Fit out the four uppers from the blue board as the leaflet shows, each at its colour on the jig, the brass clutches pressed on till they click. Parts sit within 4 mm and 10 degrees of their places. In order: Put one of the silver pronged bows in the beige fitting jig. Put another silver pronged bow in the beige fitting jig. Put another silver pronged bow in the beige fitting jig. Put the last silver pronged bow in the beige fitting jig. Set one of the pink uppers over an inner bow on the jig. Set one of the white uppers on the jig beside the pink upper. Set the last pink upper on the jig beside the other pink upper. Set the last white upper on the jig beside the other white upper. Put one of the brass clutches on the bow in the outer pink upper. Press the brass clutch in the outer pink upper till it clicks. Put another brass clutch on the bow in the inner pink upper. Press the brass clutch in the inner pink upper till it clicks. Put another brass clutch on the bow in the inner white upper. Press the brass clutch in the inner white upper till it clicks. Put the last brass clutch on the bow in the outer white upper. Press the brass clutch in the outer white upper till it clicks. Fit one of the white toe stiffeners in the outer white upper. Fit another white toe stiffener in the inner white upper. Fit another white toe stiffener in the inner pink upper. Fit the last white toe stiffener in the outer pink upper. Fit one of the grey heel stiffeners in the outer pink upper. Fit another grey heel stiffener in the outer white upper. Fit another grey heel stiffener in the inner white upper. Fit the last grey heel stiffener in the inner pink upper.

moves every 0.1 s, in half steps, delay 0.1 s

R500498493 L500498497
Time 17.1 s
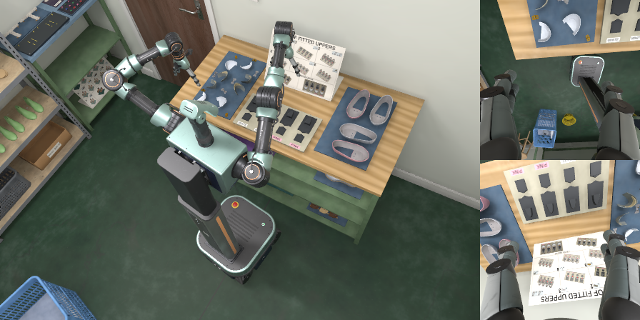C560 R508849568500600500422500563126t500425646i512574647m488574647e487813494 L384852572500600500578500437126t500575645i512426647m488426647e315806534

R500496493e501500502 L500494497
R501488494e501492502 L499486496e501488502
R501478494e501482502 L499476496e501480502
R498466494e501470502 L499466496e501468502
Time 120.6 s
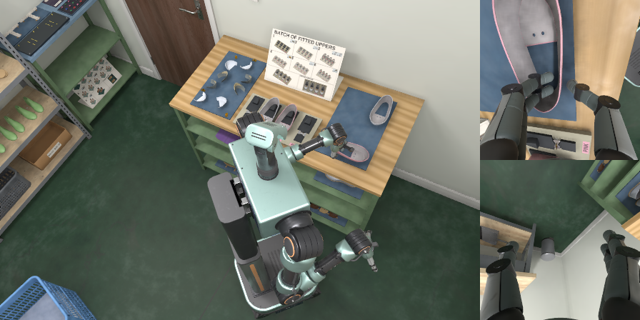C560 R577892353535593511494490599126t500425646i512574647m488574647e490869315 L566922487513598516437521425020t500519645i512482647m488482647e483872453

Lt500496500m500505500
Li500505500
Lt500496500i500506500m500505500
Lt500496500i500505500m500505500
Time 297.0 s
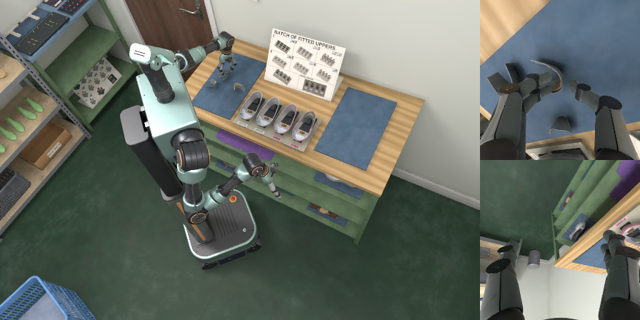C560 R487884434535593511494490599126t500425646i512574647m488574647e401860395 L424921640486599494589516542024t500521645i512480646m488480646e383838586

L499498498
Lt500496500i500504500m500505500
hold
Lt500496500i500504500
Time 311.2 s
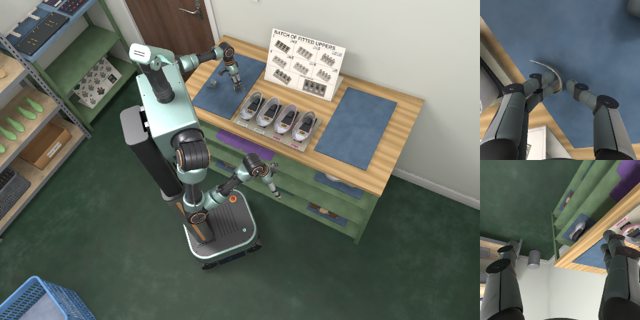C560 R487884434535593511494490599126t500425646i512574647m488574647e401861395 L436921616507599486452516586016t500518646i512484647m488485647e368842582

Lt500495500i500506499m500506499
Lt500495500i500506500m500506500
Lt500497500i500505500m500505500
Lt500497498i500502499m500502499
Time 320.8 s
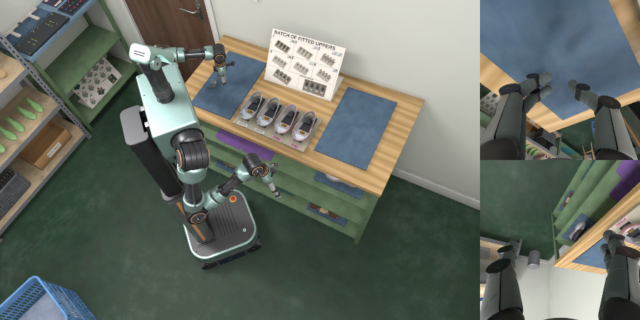C560 R487884434535593511494490599126t500425646i512574647m488574647e401861395 L418908613490599509534512407023t500521646i512480647m488480647e351828588

L452500524508420498500
L461500520508436498500
L470500515506450499500
L479500508504466498500
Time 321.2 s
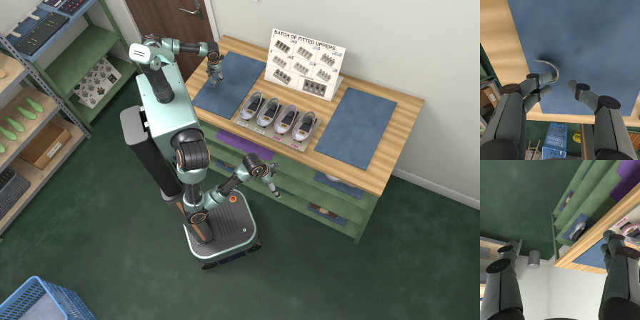C560 R487884434535593511494490599126t500425646i512574647m488574647e401861395 L408909619487599508577515438023t500521646i512480647m488480647e348815594

L487502504502480499500
L492502502502492499500
hold
L498496496500500500500
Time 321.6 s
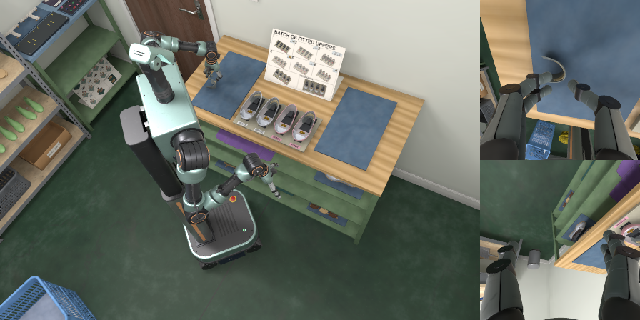C560 R487884434535593511494490599126t500425646i512574647m488574647e401861395 L406910620487599508585515449023t500521646i512480647m488480647e348812596

hold
hold
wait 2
L501498497
hold
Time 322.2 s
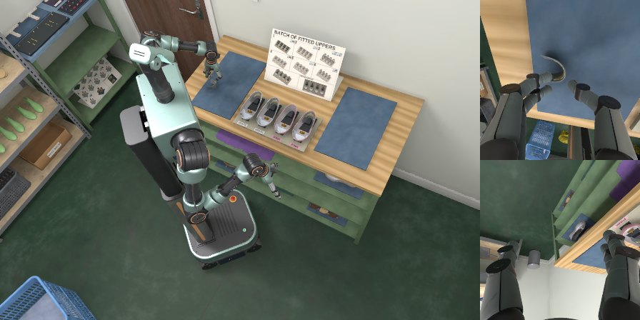C560 R487884434535593511494490599126t500425646i512574647m488574647e401861395 L406910620487599507585515449023t500521646i512480647m488480647e348811596

L500498496
hold
hold
hold
L501504497
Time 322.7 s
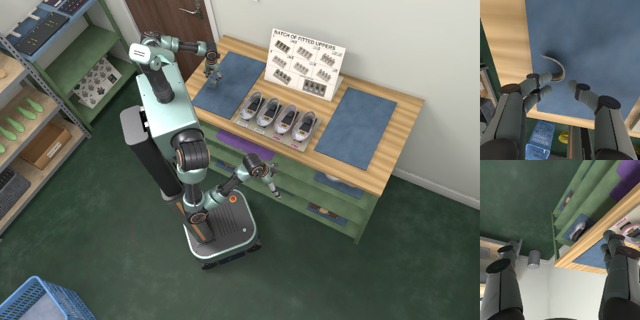C560 R487884434535593511494490599126t500425646i512574647m488574647e401861395 L406910619487599507585515449023t500521646i512480647m488480647e347812596

L504514496503500501500
L502528495
L500538496
L499538498
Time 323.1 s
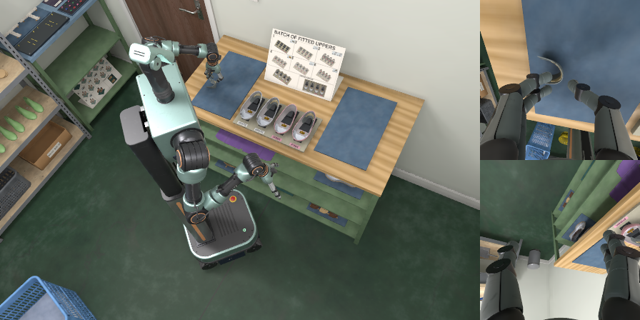C560 R487884434535593511494490599126t500425646i512574647m488574647e401861395 L406913619486599508585516450023t500521646i512480647m488480647e347819592

L497532499
L496520500
L497514499
hold
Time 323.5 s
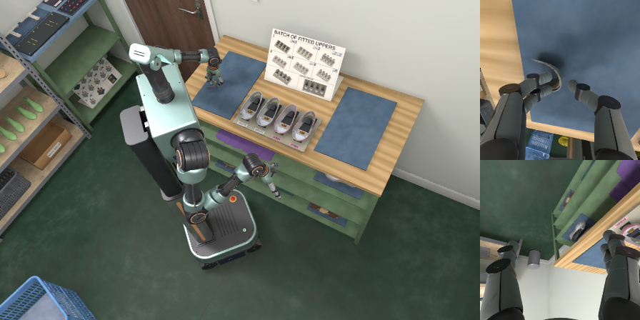C560 R487884434535593511494490599126t500425646i512574647m488574647e401861395 L406920619486599508585516450023t500521646i512480646m488480647e348828587

hold
hold
Lt500495500i500505500m500505500
hold
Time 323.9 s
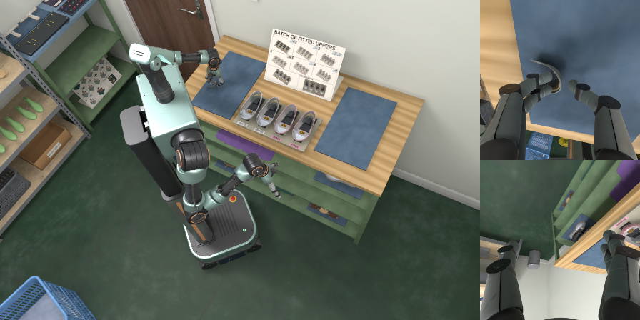C560 R487884434535593511494490599126t500425646i512574647m488574647e401861395 L406921619486599508585516450023t500521646i512480646m488480647e348829586

Lt500495500m500505500
Lt500495500i500505500m500505500
Lt500495500i500505500m500505500
Lt500495500i500505500m500505500
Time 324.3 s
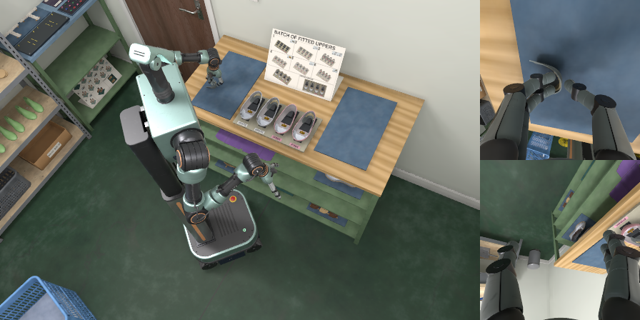C560 R487884434535593511494490599126t500425646i512574647m488574647e401861395 L406921619486599508585516450011t500514646i512486647m488486647e348829586

Lt500495500i500505500m500505500
Lt500499500i500501500m500501500
Lt500494497i500504498m500504498
Lt500490494i500507496m500508496
Lt500487493i500510495m500510495
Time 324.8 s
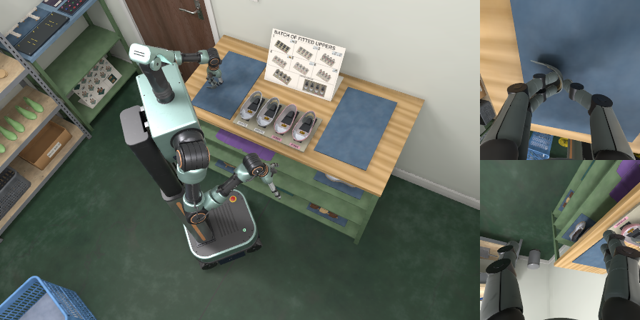C560 R487884434535593511494490599126t500425646i512574647m488574647e401861395 L406921619486599508585516450006t500512646i512488647m488489647e348829586

Li500509496
Lt500488495
hold
hold
L499486498
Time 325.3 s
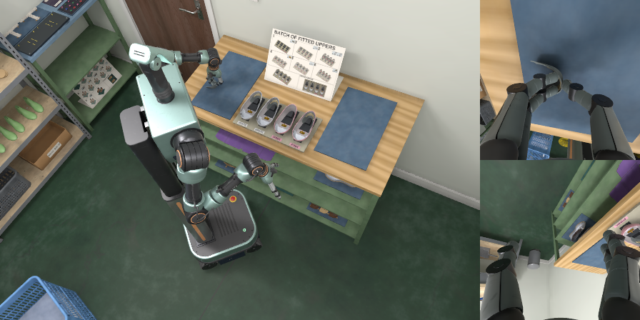C560 R487884434535593511494490599126t500425646i512574647m488574647e401861395 L406921619486599508585516450003t500510645i512490646m488490646e348829586

L499470498500502500500
L503444496500506500500
L510424493498514501500t500493497i500506498m500507498
L526414480496536502500t500492497
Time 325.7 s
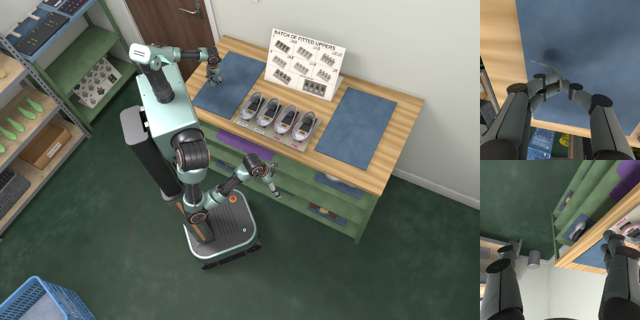C560 R487884434535593511494490599126t500425646i512574647m488574647e401861395 L406915619487599509584516448003t500510645i512490646m488490646e347822590

L545420469492558502500t500491496i500507497m500508497
L561440461490576503500t500489495i500509497m500509496
L572460457491590504500m500510496
L577480453491598504500
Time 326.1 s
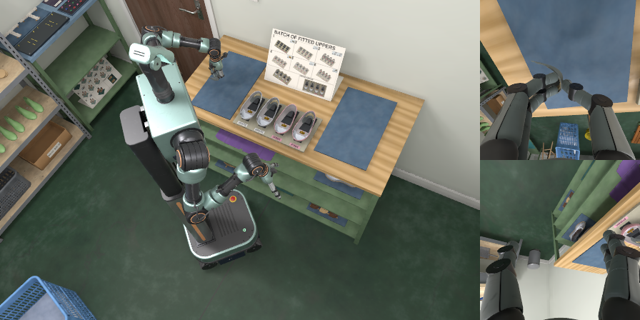C560 R487884434535593511494490599126t500425646i512574647m488574647e401860395 L415900614488599509558514420003t500510645i512489646m488490646e350808598

L577492453491600504500
L579498452492600506500
L579498452494600505500
L578498450496602504500
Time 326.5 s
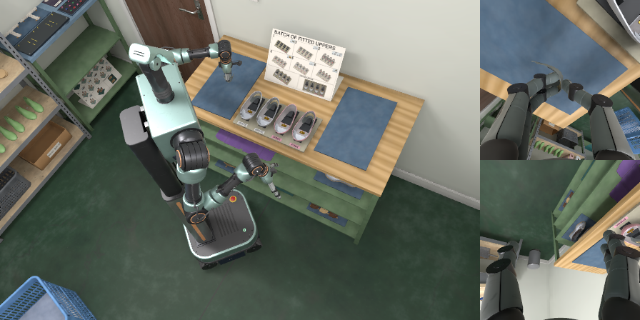C560 R487884434535593511494490599126t500425646i512574647m488574647e401861396 L431897605492599510491509401003t500510645i512490646m488490646e358836585

L576498451496600504500
L575498454496598506500
L575498454498600505500
L575498454498602505500
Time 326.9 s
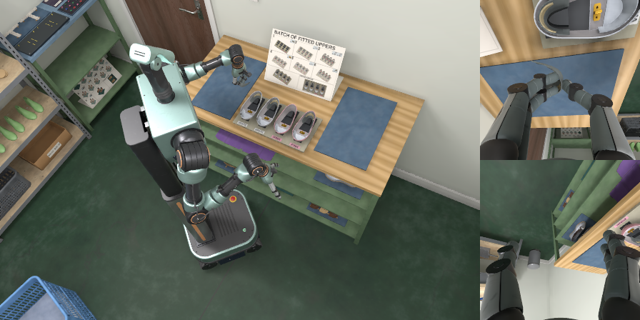C560 R487884434535593511494490599126t500425646i512574647m488574647e401861396 L448897595495599510427504432003t500510645i512490646m488490646e375852570

L575498454499602507500
L577498453501600506500
L575498454501598506500
L575498454501600506500
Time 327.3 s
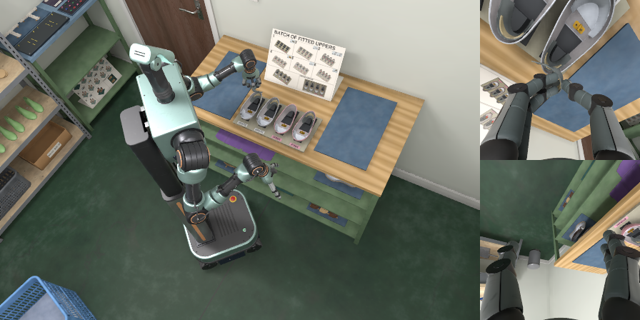C560 R487884434535593511494490599126t500425646i512574647m488574647e401861396 L465897585499599512400499498003t500510645i512490646m488490646e392858555

L574498456504600507500
L578498454504602507500
L575498454504600507500
L575498454504600509500
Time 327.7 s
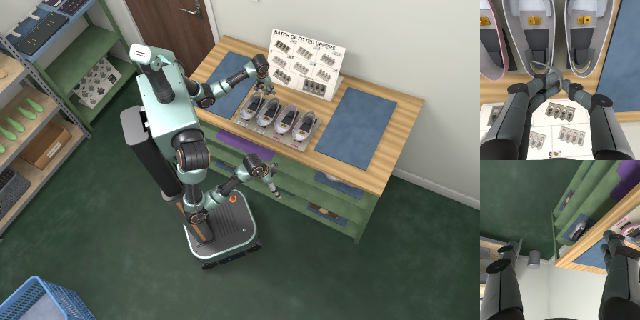C560 R487884434535593511494490599126t500425646i512574647m488574647e401860395 L482897576502599512424494565003t500510645i512490646m488490646e407857543

L575498454506602508500
L574498456508598507500
L571502458508594507500
L564506462505586506500
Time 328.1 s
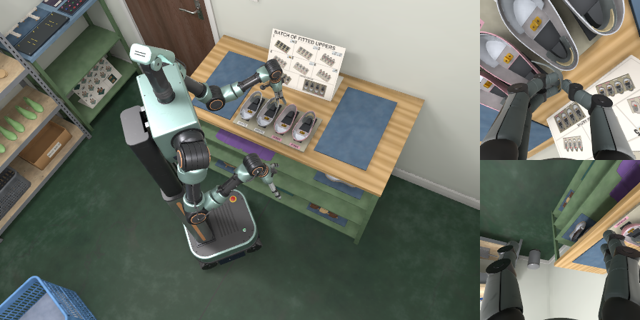C560 R487884434535593511494490599126t500425646i512574647m488574647e401860395 L498898566505599514487487598003t500510645i512490646m488490646e420853535

L556512465505576506500
L543518474504558504500
L530522480504544503500t500493497i500506497m500506497
L517522489503526501500
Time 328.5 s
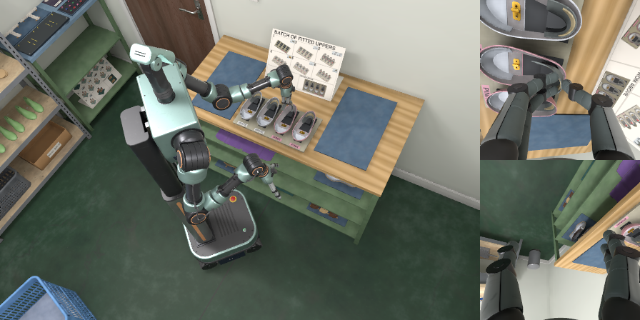C560 R487884434535593511494490599126t500425646i512574647m488574647e401860395 L511900559508599514541484590003t500510645i512490646m488490646e429847531

L506518495503512501500
L499510498
hold
hold
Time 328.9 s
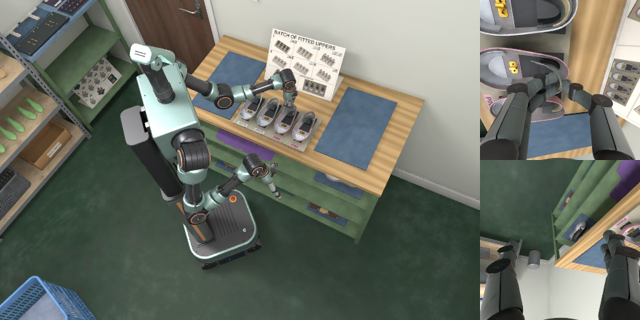C560 R487884434535593511494490599126t500425646i512574647m488574647e401860395 L513904558508599515552483584003t500510645i512489646m488490646e431845531

L498498501
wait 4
L496498502
hold
L496498502
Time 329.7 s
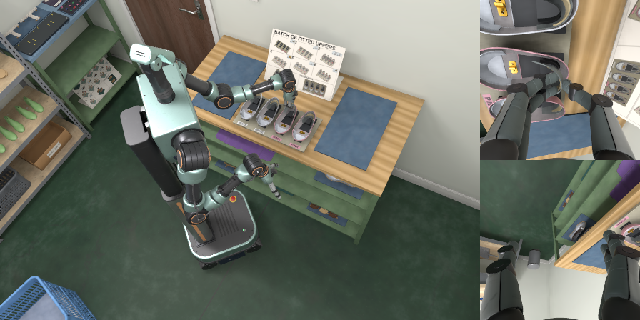C560 R487884434535593511494490599126t500425646i512574647m488574647e401860395 L513905558509599515551483584003t500510645i512489646m488490646e431845531

hold
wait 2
L497508499499504498500
L496520502499508498500
L496532502
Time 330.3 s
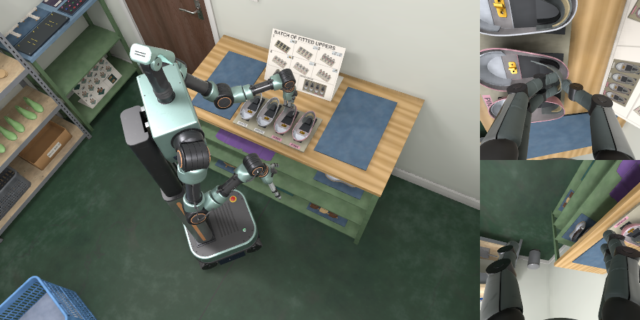C560 R487884434535593511494490599126t500425646i512574647m488574647e401860395 L513905558509599515552483584003t500510645i512489646m488490646e430846531

L498534501
L497528499501502497500
L497518499t500494498i500505498m500505498
L497510499500500500500t500498499i500502499m500502499
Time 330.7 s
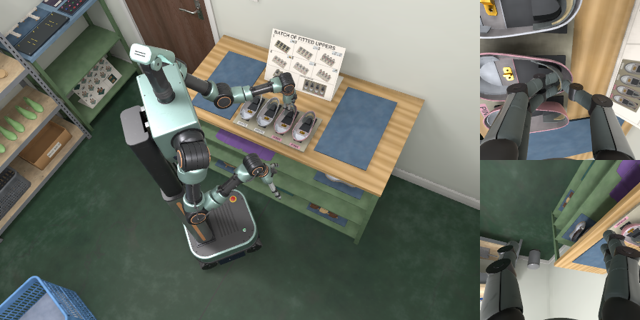C560 R487884434535593511494490599126t500425646i512574647m488574647e401860395 L513912558510598514555482582003t500510645i512489646m488490646e430846532

Lt500501500i500499500m500499500
L498498501t500502500i500498500m500498500
Lt500503500i500497500m500497500
Lt500503500i500497500m500497500
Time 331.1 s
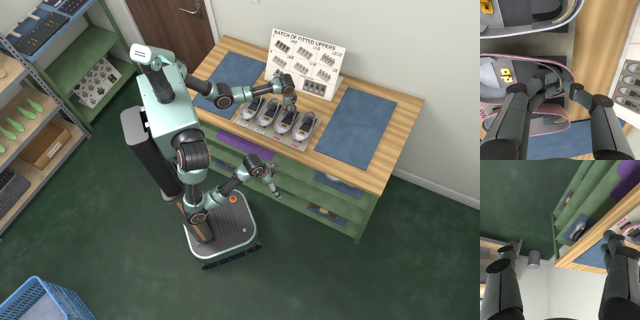C560 R487884434535593511494490599126t500425646i512574647m488574647e401860395 L513914558510598514555482582007t500512645i512488646m488488646e430846532

Lt500503500
Lt500503500i500498500m500498500
hold
L498496501
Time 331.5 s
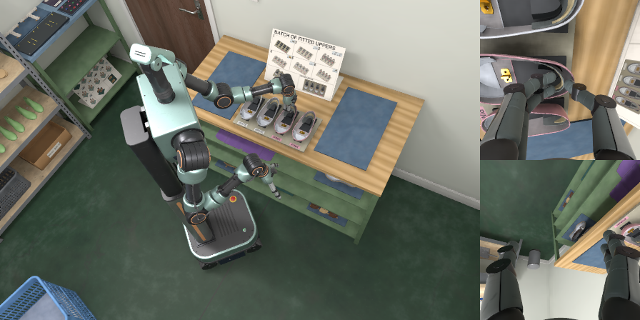C560 R487884434535593511494490599126t500425646i512574647m488574647e401860395 L513914558510598514555482582013t500516645i512485646m488485646e430846532

L499492503
L500486504
L500486504
L499490503
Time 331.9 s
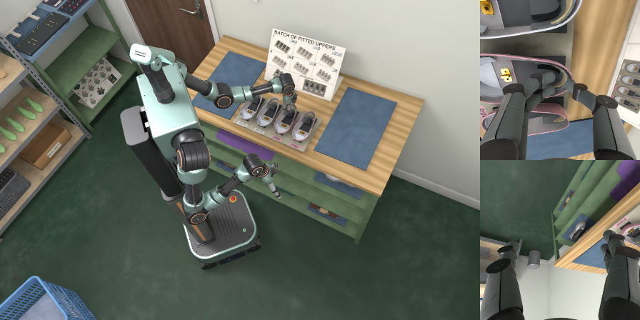C560 R487884434535593511494490599126t500425646i512574647m488574647e401860395 L513913559510598514555483582015t500517645i512485646m488485646e430846532

hold
hold
hold
L497490499t500509500i500491500m500491500
L496482502t500517500i500482500m500483500
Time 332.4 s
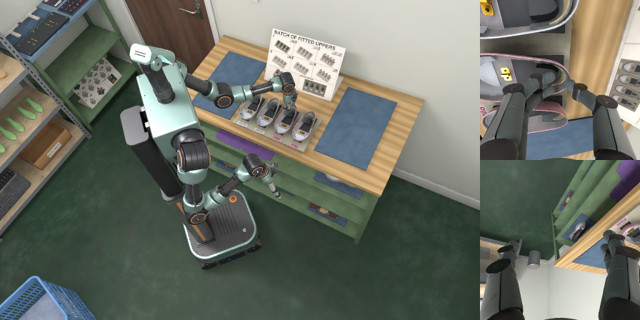C560 R487884434535593511494490599126t500425646i512574647m488574647e401860395 L514912559510598514555482582015t500517645i512485646m488485646e430846532

L490480512498498501500t500524500i500475500m500475500
L482482527496496502500t500525500i500474500m500474500
L468482547495490503500
L455480567492486502500
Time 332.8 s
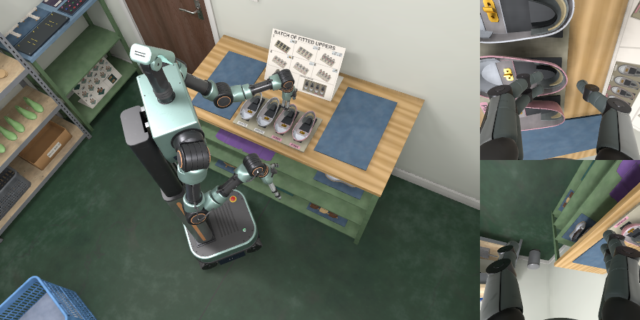C560 R487884433535593511494490599126t500425646i512574647m488574647e401860395 L512908561509599513554484583059t500539646i512462647m488462647e429846534

L446480585488484504500i500496500
L441478597487482506500
L439476597487480506500
L444480586489482505500
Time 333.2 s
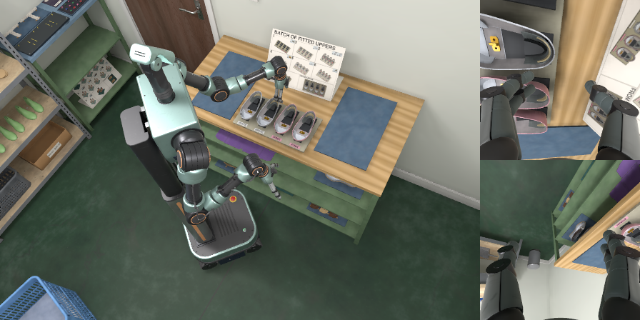C560 R487884434535593511494490599126t500425646i512574647m488574647e401860395 L502904578505600507544491589079t500548646i512452646m488453646e424848547

L456486569494486505500
L465490555496490504500
L475496535496492504500
L484500521
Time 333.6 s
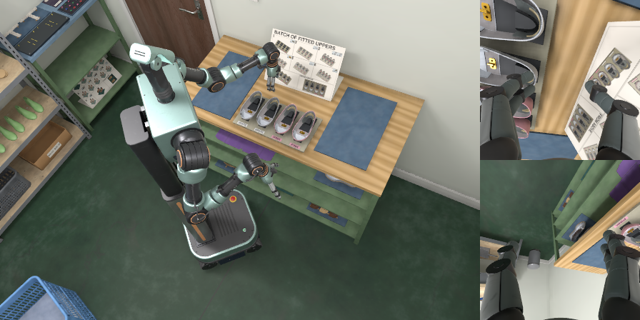C560 R487884434535593511494490599126t500425646i512574647m488574647e401860395 L492901594501600501534498594079t500549646i512452647m488452646e419846559

L491500509
hold
hold
hold
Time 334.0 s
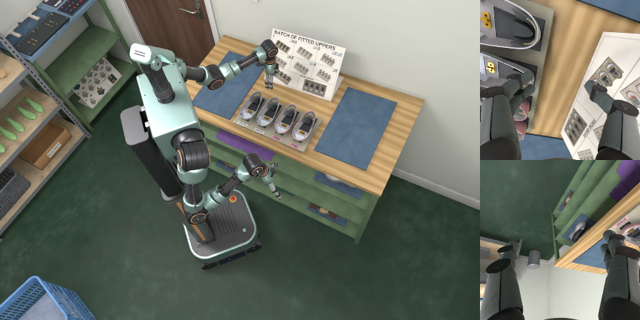C560 R487884434535593511494490599126t500425646i512574647m488574647e401860395 L490902597500600500532500595079t500549646i512452647m488452646e418845561

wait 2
L499498498
hold
L498498496
hold
L499498498
hold
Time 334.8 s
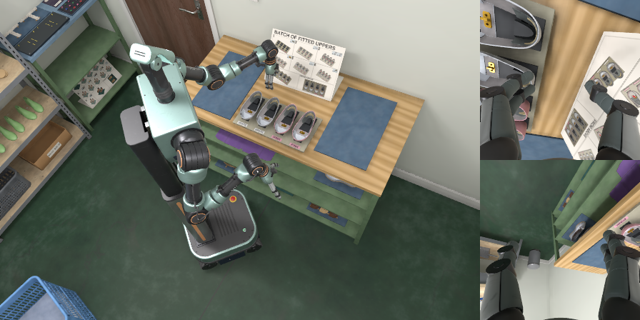C560 R487884434535593511494490599126t500425646i512574647m488574647e401860395 L490902596500600500532500595079t500549646i512452647m488452646e418845561

hold
hold
hold
hold
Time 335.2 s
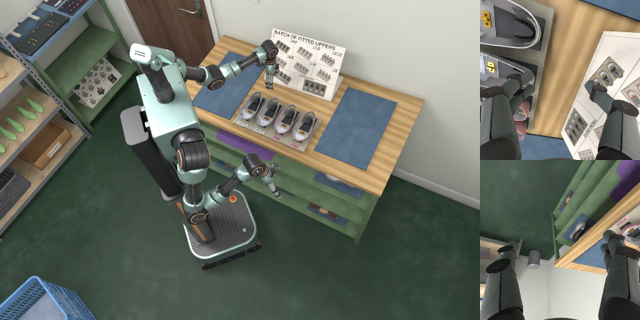C560 R487884434535593511494490599126t500425646i512574647m488574647e401860395 L490902596500600500532500595079t500549646i512452647m488452646e419845561

hold
hold
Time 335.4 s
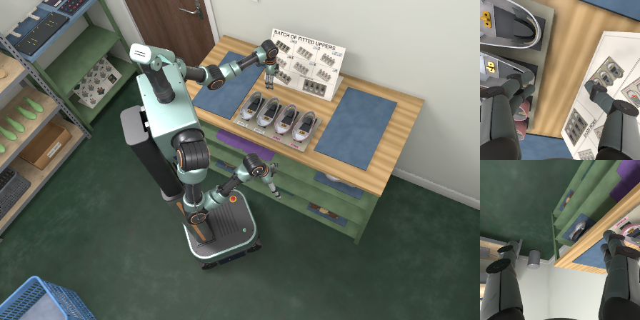C560 R487884434535593511494490599126t500425646i512574647m488574647e401860395 L490902596500600500532500595079t500549646i512452647m488452646e419845561

hold
hold
hold
L497498499
done
